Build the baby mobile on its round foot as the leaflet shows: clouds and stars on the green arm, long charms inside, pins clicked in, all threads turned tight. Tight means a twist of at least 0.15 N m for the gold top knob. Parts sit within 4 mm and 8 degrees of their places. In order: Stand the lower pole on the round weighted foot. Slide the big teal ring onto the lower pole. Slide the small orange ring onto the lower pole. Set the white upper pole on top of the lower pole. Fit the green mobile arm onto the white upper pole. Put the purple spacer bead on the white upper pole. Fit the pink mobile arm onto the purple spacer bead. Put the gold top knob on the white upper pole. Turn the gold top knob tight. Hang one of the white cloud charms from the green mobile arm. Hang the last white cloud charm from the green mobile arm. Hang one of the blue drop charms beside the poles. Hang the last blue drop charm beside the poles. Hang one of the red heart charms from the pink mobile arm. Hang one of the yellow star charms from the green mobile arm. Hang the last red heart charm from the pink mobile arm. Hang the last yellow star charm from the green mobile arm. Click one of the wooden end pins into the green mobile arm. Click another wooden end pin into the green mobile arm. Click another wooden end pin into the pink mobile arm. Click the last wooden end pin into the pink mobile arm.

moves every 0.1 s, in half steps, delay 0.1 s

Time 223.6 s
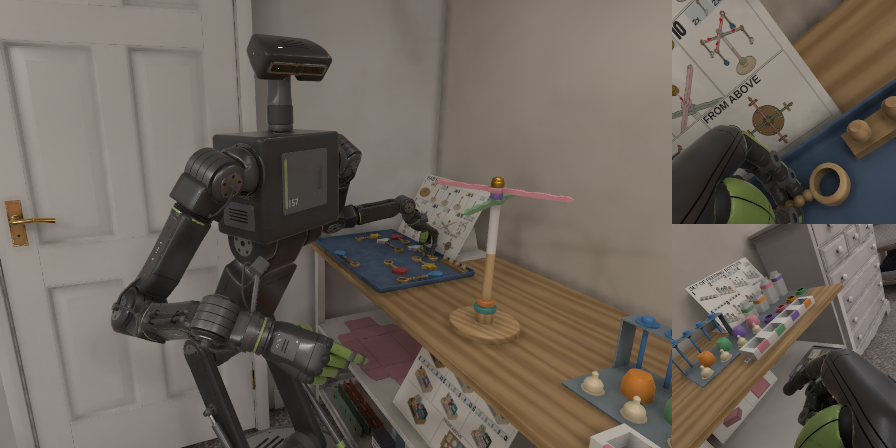C515 R504600419566549557567496426047t515504625i516589626m506543574r490540566l479539560e401602456 L588638656500600500409500459005t515465625i524445626m506444625r490460563l479460556e495594620

L510416481489504500500i498507497m499507497r500500497l501499498
L521404462478508500500
L534408439468514502500r500500497l500500498
L545420424460518501500
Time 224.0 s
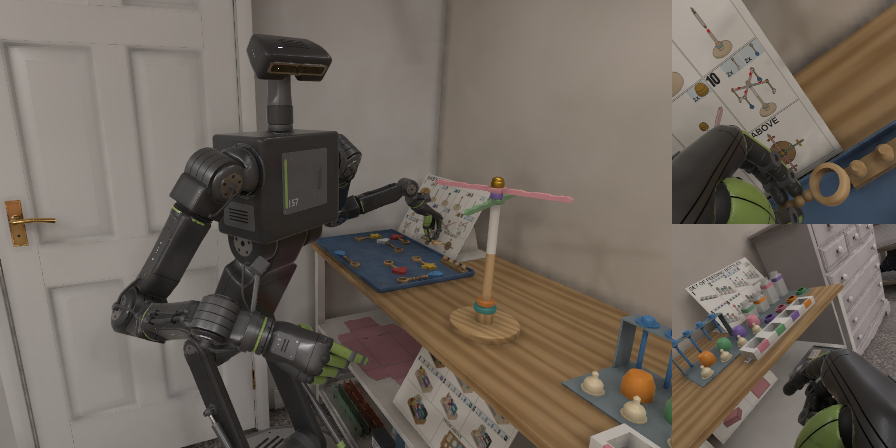C515 R504600419566549557567496426047t515504625i516589626m506543574r490540566l479539560e401602456 L591620650500599489407496463005t515465625i524446626m506445625r490460560l479460554e498590625

L549426416453518501500t501487496m500506497r500499498l500500498
L550426414451518502500
L552428413451518500500
L551432411451520500500i499506498r499499499l500499499
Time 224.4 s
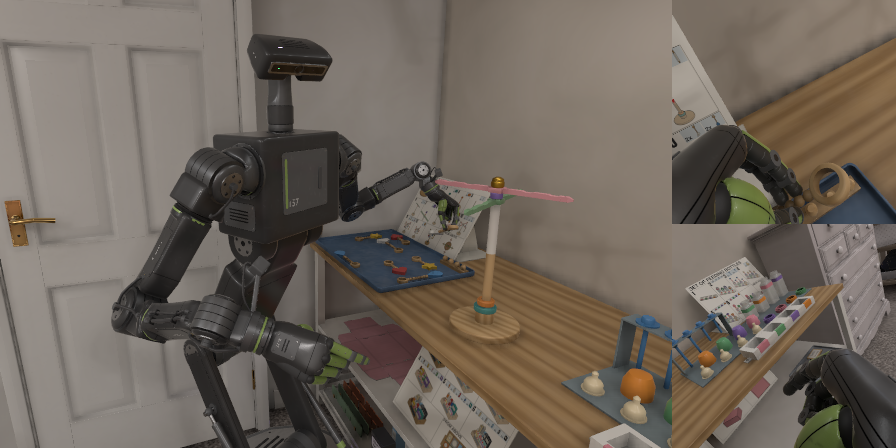C515 R504600419566549557567496426047t515504625i516589626m506543574r490540566l479539560e401602456 L602604631495590457403485479005t515465625i524446626m507445625r491459558l479460552e511586628

L553436410451520500500
L552438409451518500500
L552442407451518500500r500499499
L553444404451520500500
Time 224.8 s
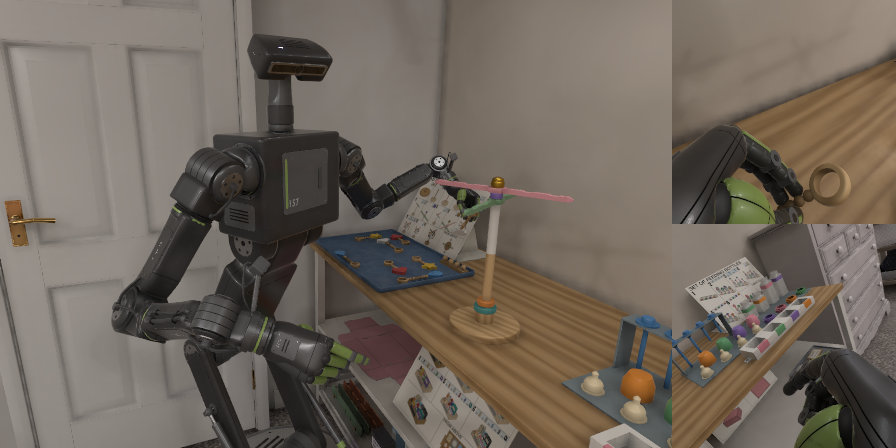C515 R504600419566549557567496426047t515504625i516589626m506543574r490540566l479539560e401602456 L613589610487568428402481500005t515465625i524446626m507445625r490458557l478459551e527583626

L552448402450520498500
L551452400450518498500
L550456397450518498500
L548458391451518500500
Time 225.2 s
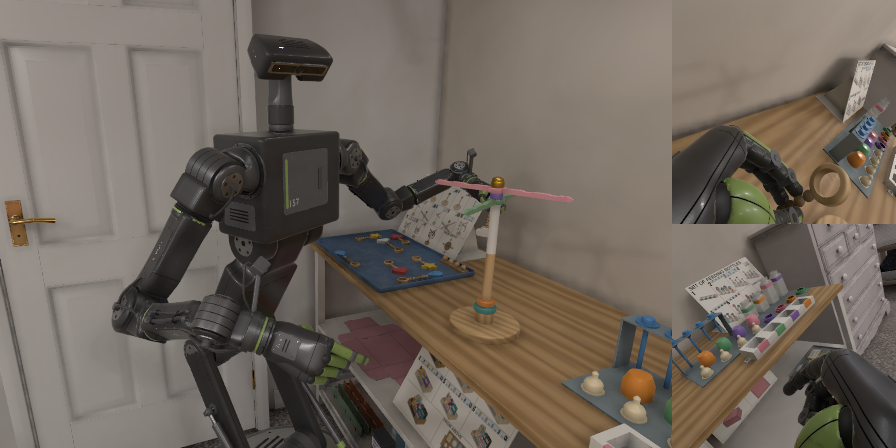C515 R504600419566549557567496426047t515504625i516589626m506543574r490540566l479539560e401602456 L624578589474537411403485522005t515465625i524446626m507445625r490458556l478459551e542581619

L546464387452518499500
L542468389454516499500
L520478408467510498500
L497488432480506499500
